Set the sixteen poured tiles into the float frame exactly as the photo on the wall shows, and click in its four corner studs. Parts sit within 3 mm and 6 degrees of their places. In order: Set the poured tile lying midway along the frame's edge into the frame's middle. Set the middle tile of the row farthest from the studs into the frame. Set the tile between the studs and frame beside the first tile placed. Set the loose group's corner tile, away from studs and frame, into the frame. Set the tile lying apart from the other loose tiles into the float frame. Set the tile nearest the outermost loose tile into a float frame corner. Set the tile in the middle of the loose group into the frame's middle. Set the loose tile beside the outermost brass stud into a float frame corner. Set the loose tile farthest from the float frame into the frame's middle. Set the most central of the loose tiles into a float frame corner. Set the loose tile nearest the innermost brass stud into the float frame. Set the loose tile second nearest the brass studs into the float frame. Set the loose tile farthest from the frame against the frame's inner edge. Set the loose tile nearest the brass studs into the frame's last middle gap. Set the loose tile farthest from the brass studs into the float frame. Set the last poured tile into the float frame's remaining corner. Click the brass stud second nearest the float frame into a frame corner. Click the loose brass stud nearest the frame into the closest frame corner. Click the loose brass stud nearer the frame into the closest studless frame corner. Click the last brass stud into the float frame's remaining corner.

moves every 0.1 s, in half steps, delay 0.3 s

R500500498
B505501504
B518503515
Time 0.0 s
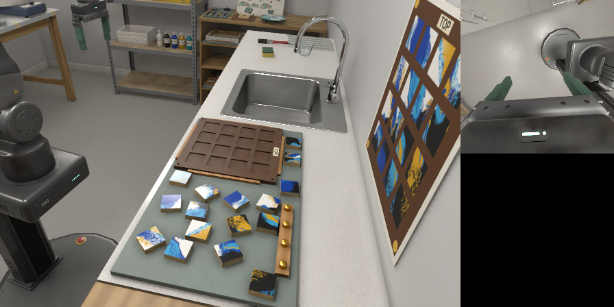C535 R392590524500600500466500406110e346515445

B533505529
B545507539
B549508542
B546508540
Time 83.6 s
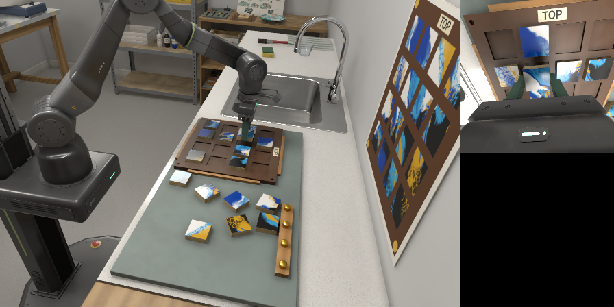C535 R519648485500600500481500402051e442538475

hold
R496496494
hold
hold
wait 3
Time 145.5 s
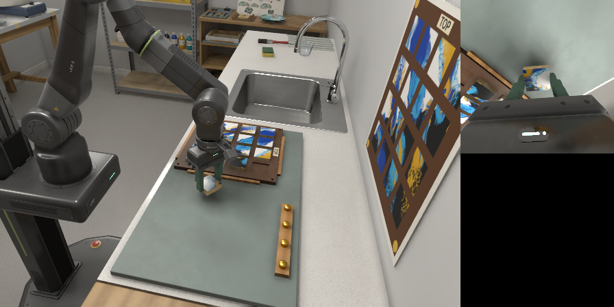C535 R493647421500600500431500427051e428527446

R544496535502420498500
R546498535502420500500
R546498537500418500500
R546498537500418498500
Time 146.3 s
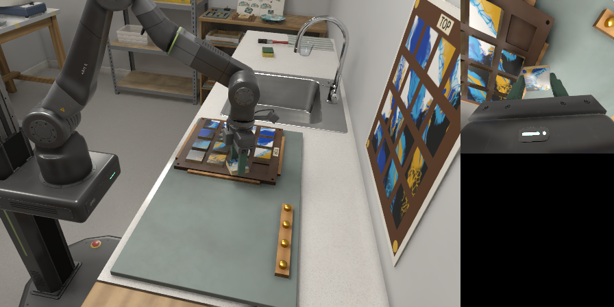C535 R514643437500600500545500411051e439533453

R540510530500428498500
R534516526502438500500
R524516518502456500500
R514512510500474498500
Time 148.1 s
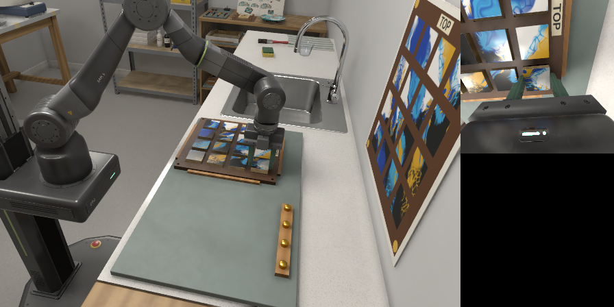C535 R529652448500600500598500480051e452543458

R498504500
hold
hold
R498500500500500500510
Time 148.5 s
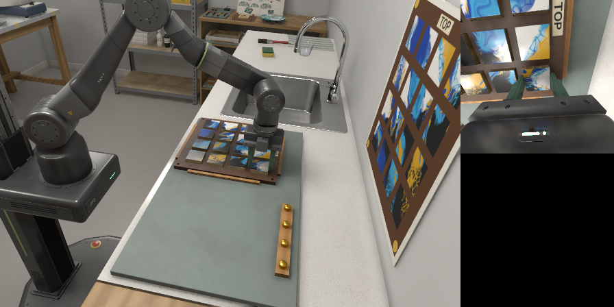C535 R529654448500600500598500480051e452544458

R498500500500500500506
hold
hold
R498490498
R498478498
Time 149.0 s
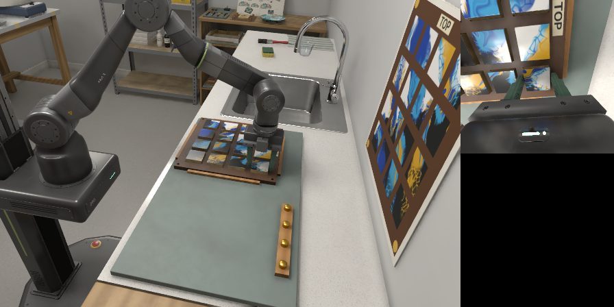C535 R529654448500600500598500480061e452544458

R500468492500506500500
R502464480500516500500
R507466456500532500473
R513472428500554500500
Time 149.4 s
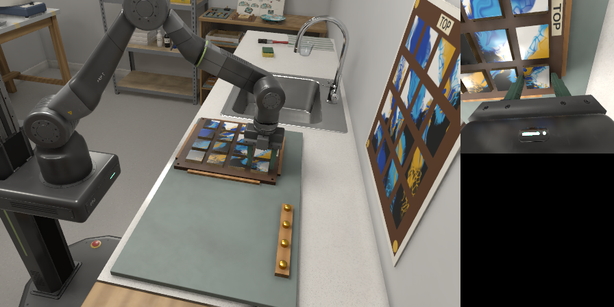C535 R529650447500600500598500479057e451542458

R517480408500570500500
R519490402500576500500
R519496402500578500500
R519498402500578500500
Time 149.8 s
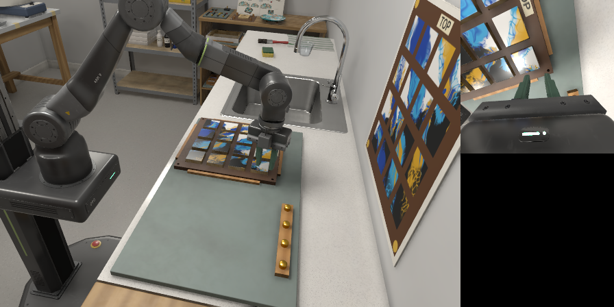C535 R532644433500600500583500444030e452543451

R519500400500576500500
R519502400498576500500
R517506408498572500500
R515510420500564500500
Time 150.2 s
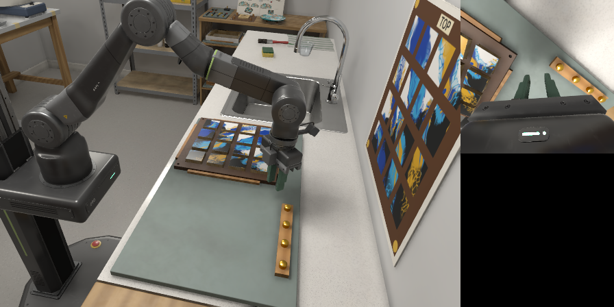C535 R537644411500600501537501407030e457549440

R511512438500552500500
R509512458498534498500
R502508478498518498500
hold
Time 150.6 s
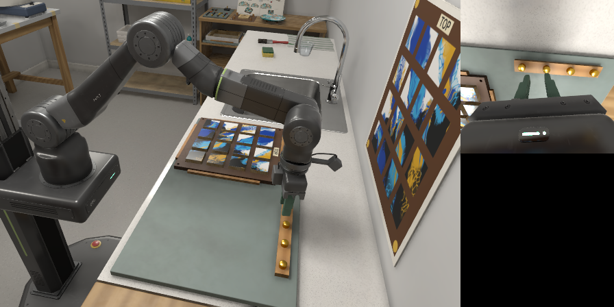C535 R541646393499600501488501401030e462557430

R500500502500500500500
hold
hold
hold
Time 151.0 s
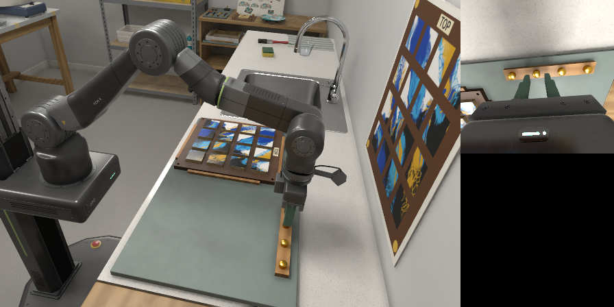C535 R542647390500600500480500402030e463559429

hold
R496498502
hold
R498496502
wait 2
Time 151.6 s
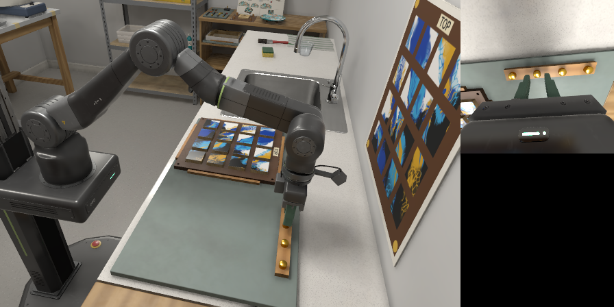C535 R541647390500600500480500402030e462558429

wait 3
R498514502
R498528502
R498530502
R498522502500500500478
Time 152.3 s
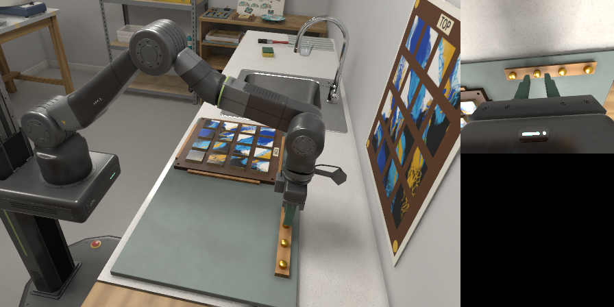C535 R542647390500600500480500402030e463559429

hold
R498502500
hold
hold
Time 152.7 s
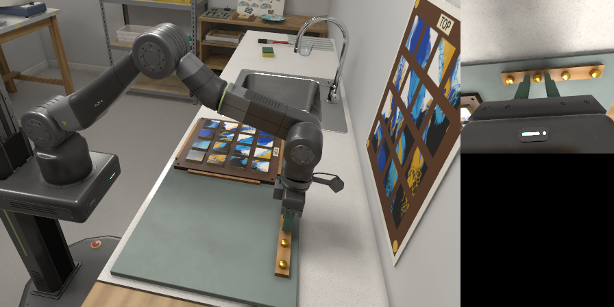C535 R541654391500600500480500402030e464561429

hold
R498496502
R498488502
R498478504
R500468518
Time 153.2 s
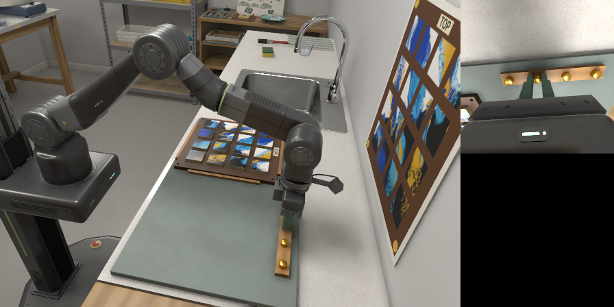C535 R541654390500600500480500402016e464561429

R502462538
R505468574
R507478606
R509484622
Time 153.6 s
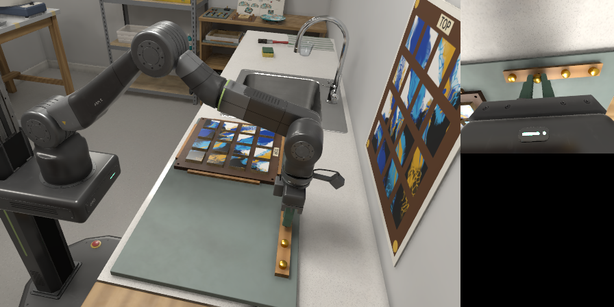C535 R542649393500600500480500402016e462557431

R510492626
R510496626
R508498626
R508498626
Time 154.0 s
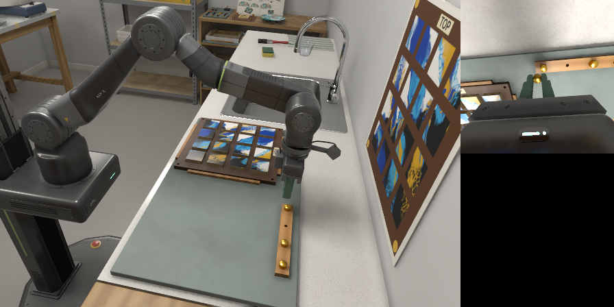C535 R544644420500600500480500402016e461553444

R508498626
R510498626
R509498624
R508500624
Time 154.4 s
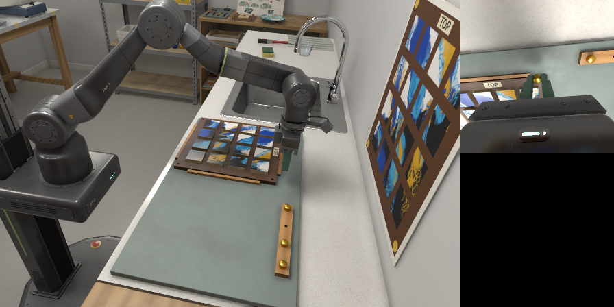C535 R546644445500600500480500402016e460552458

R510500624
R510500624
R509502622
R507506610
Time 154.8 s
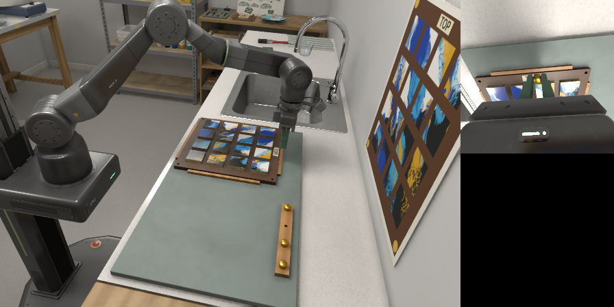C535 R549644473500600500480500402016e461556472

R507512594
R503512566
R502508538
R500502514
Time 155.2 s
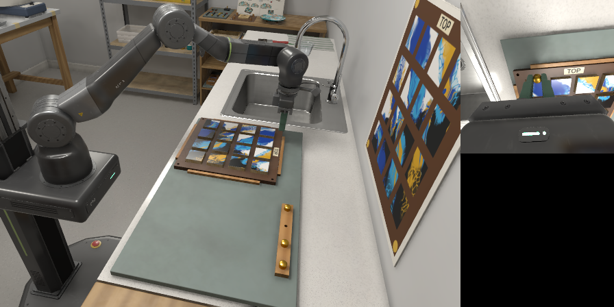C535 R551646499500600500480500402016e463564485

hold
hold
hold
hold
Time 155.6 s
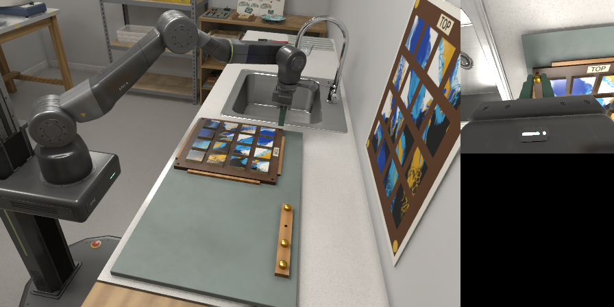C535 R552648507500600500480500402016e464566488

hold
R498498496
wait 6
R496512498
R496524498
R498522498
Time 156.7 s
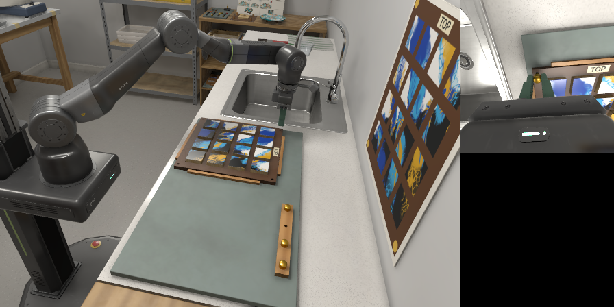C535 R552648506500600500480500402016e464566487

R498510498
R498504498
R498502498
R496504498
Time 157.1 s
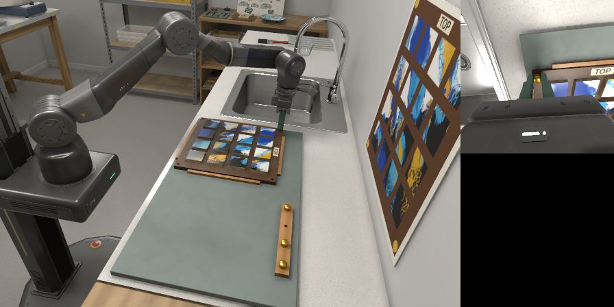C535 R552652506500600500480500402016e464567488

R496506498
hold
hold
R498500498
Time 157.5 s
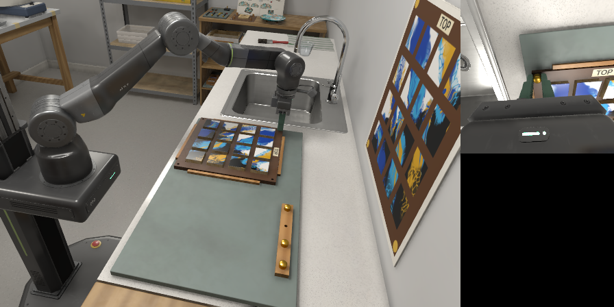C535 R552653506500600500481500402016e464567488

hold
R498500498500500500511
hold
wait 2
R498494498
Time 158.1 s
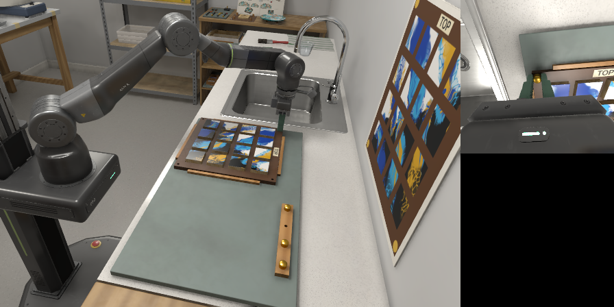C535 R552653506500600500481500402016e465568488

R496480498
R498466498
R498474500
hold
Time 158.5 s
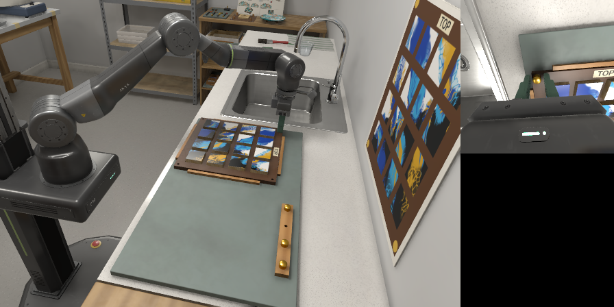C535 R552652506500600500480500402027e464567488

hold
R498498498500500500473
hold
hold
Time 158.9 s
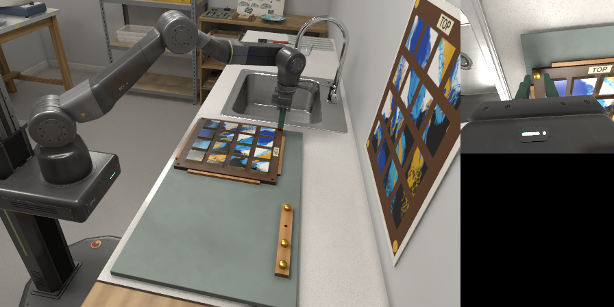C535 R552649506500600500480500402027e464566487

hold
hold
R498506498
R498516498
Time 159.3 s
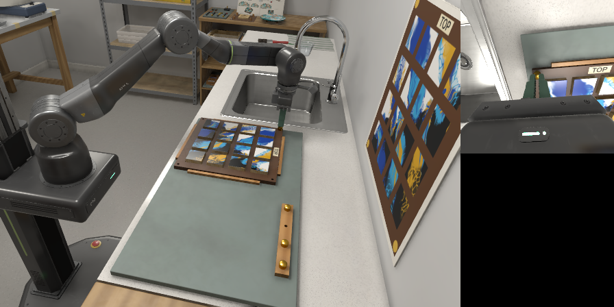C535 R552649506500600500480500402000e464566487

R498522498
R496526498
R496538498
R496548498
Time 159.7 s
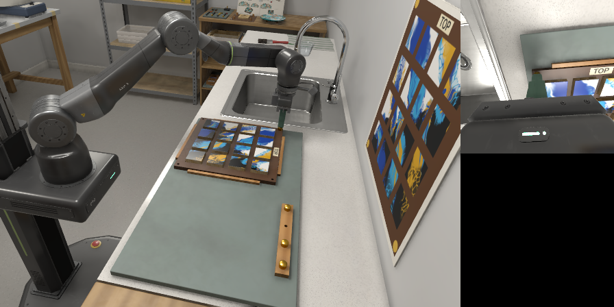C535 R552651506500600500481500402000e464567488

R496550498
hold
hold
R496522498
